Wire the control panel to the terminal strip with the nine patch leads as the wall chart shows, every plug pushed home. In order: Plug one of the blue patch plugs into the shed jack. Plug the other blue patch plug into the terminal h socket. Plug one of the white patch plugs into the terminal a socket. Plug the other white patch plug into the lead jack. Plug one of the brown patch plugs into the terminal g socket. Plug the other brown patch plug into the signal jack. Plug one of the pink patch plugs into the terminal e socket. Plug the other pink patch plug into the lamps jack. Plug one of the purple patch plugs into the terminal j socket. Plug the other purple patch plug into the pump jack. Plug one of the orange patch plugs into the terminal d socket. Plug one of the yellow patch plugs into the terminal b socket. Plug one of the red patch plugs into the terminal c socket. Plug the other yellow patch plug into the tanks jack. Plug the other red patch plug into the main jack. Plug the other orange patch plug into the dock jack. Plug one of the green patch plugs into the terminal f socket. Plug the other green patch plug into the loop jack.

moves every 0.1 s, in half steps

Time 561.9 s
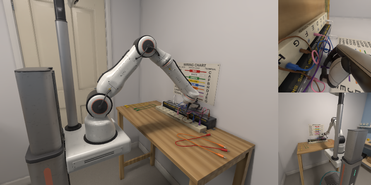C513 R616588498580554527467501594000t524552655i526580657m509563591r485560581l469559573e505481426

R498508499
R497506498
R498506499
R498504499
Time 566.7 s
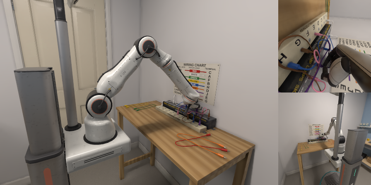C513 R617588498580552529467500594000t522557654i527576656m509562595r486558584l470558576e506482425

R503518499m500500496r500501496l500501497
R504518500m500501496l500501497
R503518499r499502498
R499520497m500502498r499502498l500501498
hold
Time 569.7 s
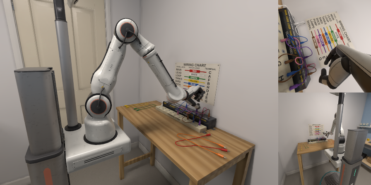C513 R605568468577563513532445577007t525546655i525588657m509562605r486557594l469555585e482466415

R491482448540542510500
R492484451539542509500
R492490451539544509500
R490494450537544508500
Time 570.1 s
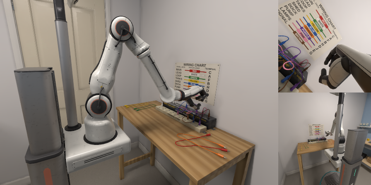C513 R603565457575566509557430543007t525546655i525588657m509562605r486557594l469555585e477464415

R491498448535544507500
R491502448535544507500
R491508448536546506500
R491510453536546506500
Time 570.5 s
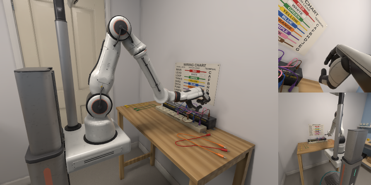C513 R601566445573568504568427502007t525546655i525588657m509562605r486557594l469555585e474463416

R493516454535548504500
R491518453533548503500
R492522455533548503500
R492524455534550502500
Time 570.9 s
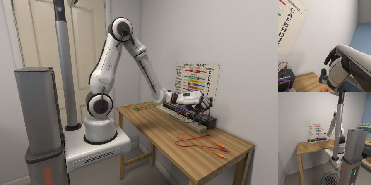C513 R599569435572570498563434459007t525546655i525588657m509562605r486557594l469555585e476464420

R492528458531550502500
R493530461529550501500
R494532464529550501500
R494534464531552500500
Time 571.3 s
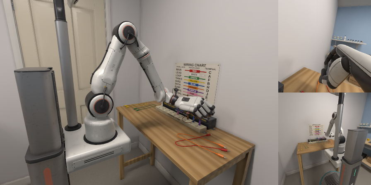C513 R598576426569572490542449425007t525546655i525588657m509562605r486557594l469555585e481467424

R494534464529552499500
R495534466528552500500
R495534466528552500500
R496534465527552498500
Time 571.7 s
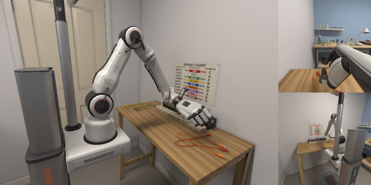C513 R596583417564574481509468406007t525546655i525588657m509562605r486557594l469555585e489471428

R497536463527552498500
R497538463526552499500
R498540461526554499500
R500544458526554499500
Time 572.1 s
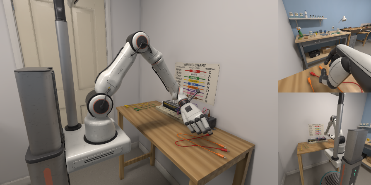C513 R595591409557577472471487405007t525546655i525588657m509562605r486557594l469555585e498477429

R502554457523550500500
R503558460521544501500
R506554471512526500500
R509542482504508500500
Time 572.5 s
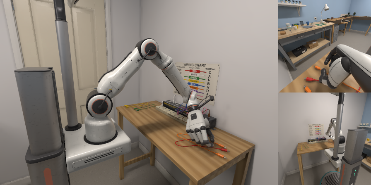C513 R596604400547581467443500418007t525546655i525588657m509562605r486557594l469555585e508485427

R505524491
R499506497
hold
hold
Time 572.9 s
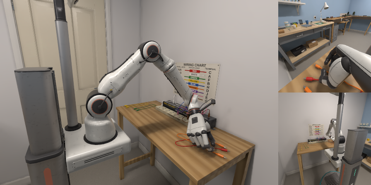C513 R596607399547582467443500418007t525546655i525588657m509562605r486557594l469555585e510487427

R514504485500488500500
R525512471500480500500
R526516469500486500500
R522518476
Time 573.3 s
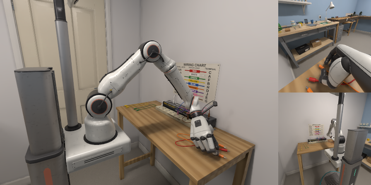C513 R601609395550582471451500413007t525546655i525588657m509562605r486557594l469555585e512487425

R514520485
R506520490
R500516496
R497512498
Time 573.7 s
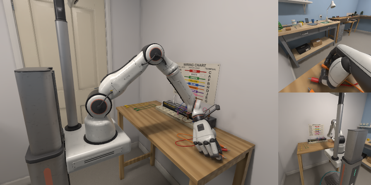C513 R603614393550582471451500413007t525546654i525587656m509562605r486557594l469555585e515490424

hold
R497506501
Rt499502500i500498500
Rt499504500i500496500
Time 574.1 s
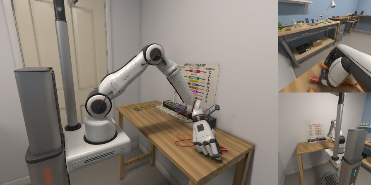C513 R603614393550582472451500413007t525546654i525587656m509562605r486557594l469555585e515490424

hold
Ri500496501
Rt499503501i501496501
Rt499503500i501496500
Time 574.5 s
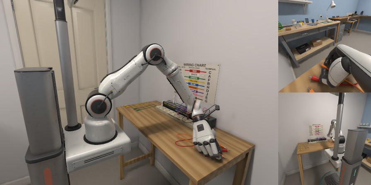C513 R603614393550582472451500413001t525549655i526582657m509562605r486557594l469555585e515490424

Rt499499500i499500500
Rt499502499i500497499m500500499r500500499l501500499
Rt500505498i501494498m500500496r500500496l501501496
Rt500508497i502492497m500500495
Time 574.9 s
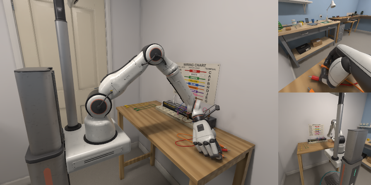C513 R603614393550582472451500413000t526550654i526580656m509562603r486557592l470555583e515490425

Rm500500495r500500496l501501496
Rt500508498i501493497m500500495r500500496l501501496
Rm500500496r500500496
Rm500500496r500501496l500501497
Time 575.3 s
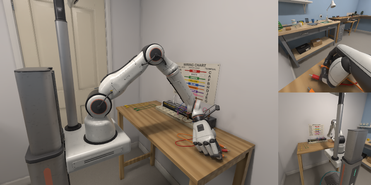C513 R603614393550582472451500413000t526552654i527579656m509562597r486557587l470557578e515490425

Rm500500496r500501496l500501497
Ri501492496m500500496r500501496l500501497
Rm500501496r499501496l500501497
hold
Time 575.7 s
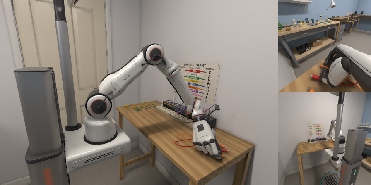C513 R603614393550582472451500413000t525552654i526579656m509562591r486558582l469558574e515490425

R498492499m500502498r499502498l500501498
R500472500500498500500
R509446501498494499500i501493497m500501499r500502499
R519428504495488497500t500504498i500496498r500502499
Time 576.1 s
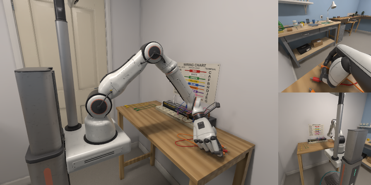C513 R604608393551582472453500412000t525552654i526579657m509564589r486560580l469559572e512487424

R532412512490480494500i501496498
R547402519486470492500t501503499m500499501r500500501l501500501
R551398524483466490500t501504499
R551400528481464489500
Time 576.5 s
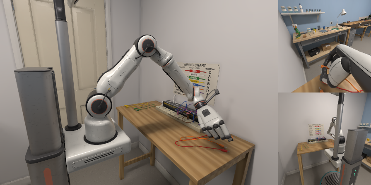C513 R614588397560576476471493405000t524552654i526579657m509563590r486560581l469559573e504480423

R547400535479464488500t501505498i501495498r500501499
R545398538479462488500t501506497i501494497l500500499
R540396543478462487500t501507497m500501499
R535398547478464487500i501493496
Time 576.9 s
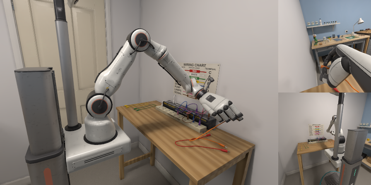C513 R624565406571568483497478402000t524552654i526579657m509564590r486561580l469559572e495474422

R529400552477464488500t501508497i501492496
R525398555475464487500
R517398557473464486500
R513398564473464486500
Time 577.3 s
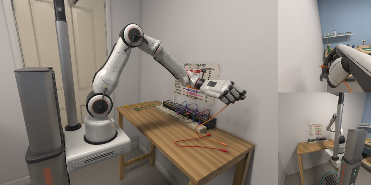C513 R631543418580560491520460411000t524552654i526579657m509564589r486561580l469559572e487469421

R506402567471464487500
R502408574468464488500
R495416579465462488500
R491422585463462487500
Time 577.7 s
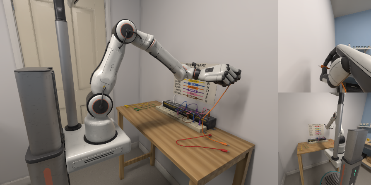C513 R632523435585552499537437432000t524552654i526579657m509564589r486561580l469559572e479465420

R484432588461462488500
R479444593460462490500
R473458596457460490500
R469474594456462492500
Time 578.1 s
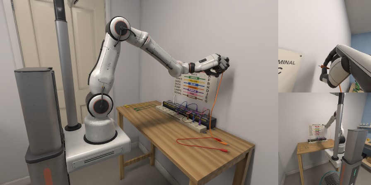C513 R628511456588547506547418467000t524552654i526579657m509564589r486561580l469559572e473463418

R466488592457464493500
R464502591457464493500
R461516588456464492500
R457530586455466494500
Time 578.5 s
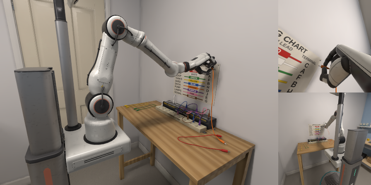C513 R621511476588546512545411509000t524552654i526579657m509564589r486561580l469559572e469462418

R454542584454466496500
R453554582454466496500
R450566575454466496500
R448578571453466497500
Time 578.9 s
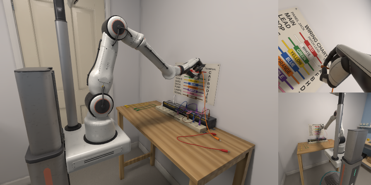C513 R611522494587548515535420549000t524552654i526579657m509564589r486561580l469559572e469463419

R445584565455466497500
R444590558455466497500
R442596549455466497500
R440596546457466498500
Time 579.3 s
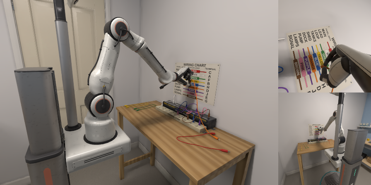C513 R599541507585550518517442580000t524552654i526579657m509564589r486561580l469559572e472464422

R436596541457464498500
R435598534456464495500
R435600526457464493500
R431602522459462494500
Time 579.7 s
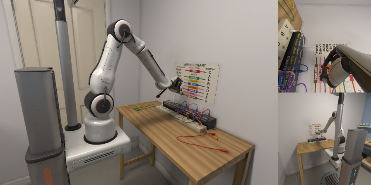C513 R586562516583552522492472596000t524552654i526579657m509564589r486561580l469559572e475465425

R436602517459464494500
R443602513462464493500
R465596512472472497500
R498578511
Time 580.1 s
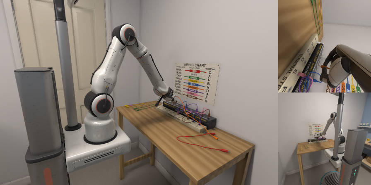C513 R574583519580553527468499595000t524552654i526579657m509564589r486561580l469559572e481468430

R511562509498496503500
R508548502
R501526498
R498510496500500500500i501494497r499500499
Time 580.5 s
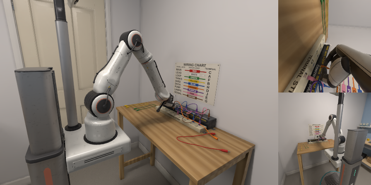C513 R576594521579555528467500594000t524552654i526579657m509564589r486561580l469559572e488473435

Rt501506497
R499498497t501504499i500497499
Rm500500501r500500501l501500501
R501502498i501496498m500499501
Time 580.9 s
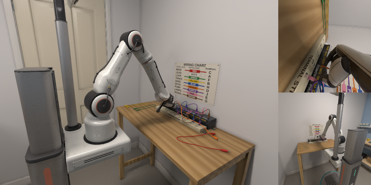C513 R576594521579555528467500594000t524552655i526579657m509564589r485561580l469559572e488473435

R503510499t501504498m500499502l501499501
R504516500
R503516499
R499512497
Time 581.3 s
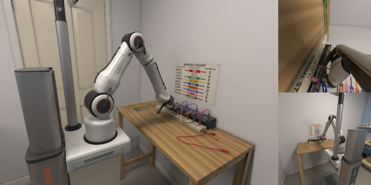C513 R577598521579555528467500594000t525552655i526579657m509563591r486561581l469558573e491475437

R498508496
R498506496
R498506499
R498504499
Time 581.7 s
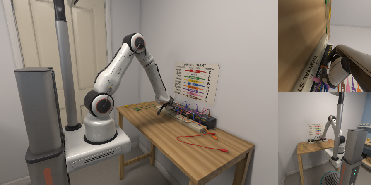C513 R577600521579555528467500594000t524552654i526579657m509563591r486561581l469558573e492476438

hold
R499502497t501505498i501495497
Rt501506498i501494497m500501499l500501500
Rt501507497i501493496r500500499
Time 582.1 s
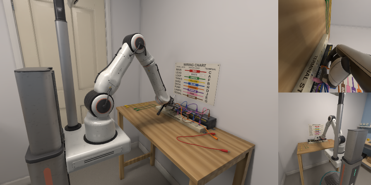C513 R577600521579555528467500594000t524552654i526579657m509563591r486561581l469559573e492476438

Ri501492496m500500498l500501499
Rt502511495i502489494m500500499
R499504497t502512495i503488494
R499506497
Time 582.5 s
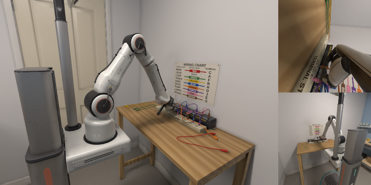C513 R577600521579554528467500594000t524552654i526579657m509564589r486561580l468560572e492476438

Rr500501499
R499508495
hold
hold
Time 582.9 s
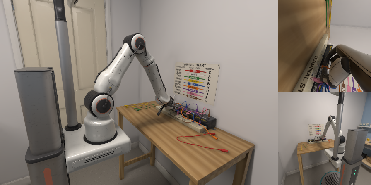C513 R577600521579554528467500594000t523553654i528579658m509564589r486561579l468560572e492477438

R498504496
R499494497
R499486497t503510496i500489494
R498484499t502508496i500490495m500500499
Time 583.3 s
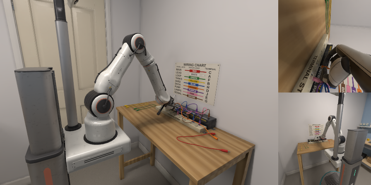C513 R577599521579555528467500594000t523553655i527579658m509564589r486561579l468560572e491476438

R496492500t502505498i500493497
Rt502504498i501494497
R498502499m500500501
R499504497r500499501l501499501
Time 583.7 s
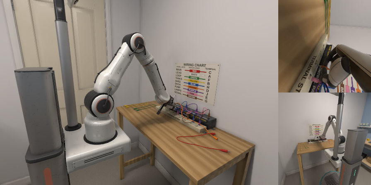C513 R577599521579555528467500594000t524552655i526579658m509564589r486561579l468560572e491476438

R499506497t501505498m500500502
R499506497
R498506496
R498504496
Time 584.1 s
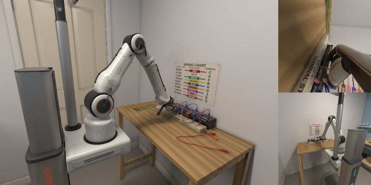C513 R577600521579555528467500594000t523552655i526579658m509564591r486560580l469559573e492477438

Rt502506498
Rt502507497i501493496m500500499
Rr499501499
Rt502509496i501491495
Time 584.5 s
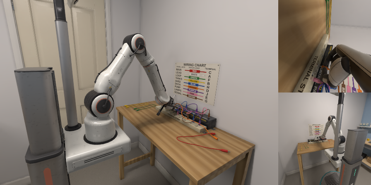C513 R577600521579555528467500594000t523552655i526579657m509564590r486561580l469559573e492477438

R498504496t502513494i502487493
R498506496t503513494l501501500
hold
R497508493l500500499
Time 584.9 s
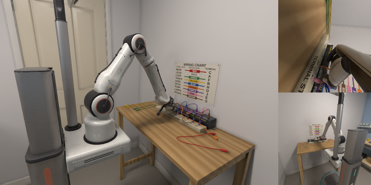C513 R577600521579554528467500594000t523552655i526579658m510564590r485561580l469559573e492477438

hold
hold
hold
R499498497
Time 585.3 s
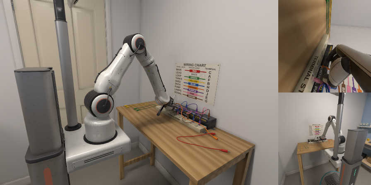C513 R577600521579554528467500594000t523553655i526579658m510564590r485561580l468559572e492477438

R499488497
R500482500
R498482499t502509496i502491495m500500499
R498488499t501506497i501493496l501501500
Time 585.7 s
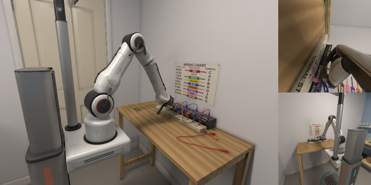C513 R577598521579555528467500594000t524553655i526579658m510564589r485561580l468559572e491476437

hold
hold
R499498497
R498498496501500498500
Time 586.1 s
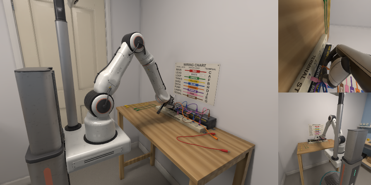C513 R577598521579555528467500594000t524552655i526578657m510564589r485561580l468560572e491475437

R494504494505500487500t501506498i501494497
R492508493509502477500
R495508492506502483500
R497506493t501507497i501493496
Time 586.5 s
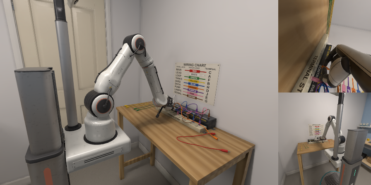C513 R576599521584545529467500594000t524552655i526579658m510564589r485561580l468560572e492477439

R499506497t501506498i501494497
R499508497t501505498i501495497m500500501l501499501
R499506497r500500501
R499504497m500500502
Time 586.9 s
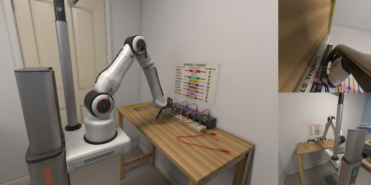C513 R576600521585544529467500594000t524552655i526579658m510564589r485561580l469559573e493478440

R498502499l501500501
hold
hold
hold
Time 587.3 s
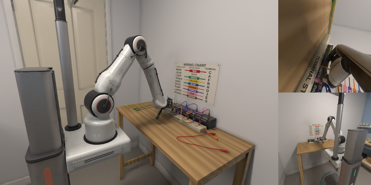C513 R576601521585544529467500594000t523552655i526579657m510564591r485561581l469559573e494478440

R499502497502500501500t501506497i501494497r500499500
R498504496505500503500t502507497i502493496
R498506496504500505500t502508497i502492496m500500499r500500499
R500508496502500508500t502509496i501491495l500500499
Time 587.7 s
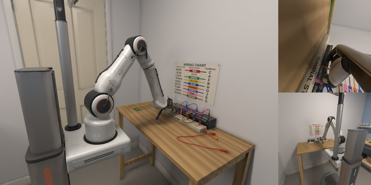C513 R576601521584545530467497594000t523552655i527579658m510564591r485561581l469559573e494479440

R502510497500500507500t502511495i501489494
R501508498500500504500t503512494i502488493
R498506496t503513494i503487493r500501499
R494508494t504514493i503486492m500500499
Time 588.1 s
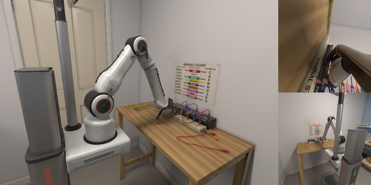C513 R576602521582548530468496594000t523553655i526579657m510564590r486561580l468559572e495479440

hold
R498508496
hold
hold
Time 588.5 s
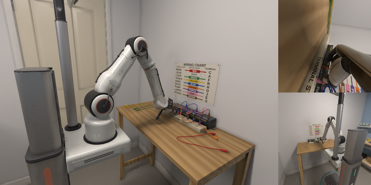C513 R576603521582548531468496594000t523553655i526579658m510564589r486562580l468559572e495479440

R498504496497500501500
R498502499496500500500t505520490i504480488
R498498499492500498500t503517492i503483490
Rt501506497i501494497
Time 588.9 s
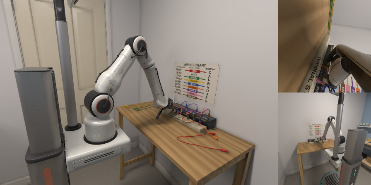C513 R576603521582549529468499595000t523553655i526579658m510564589r486562580l468559572e494479440

Rt500499500i500501500
Rt500498500
Rt500498500i500502500
Rt500497500i500503500
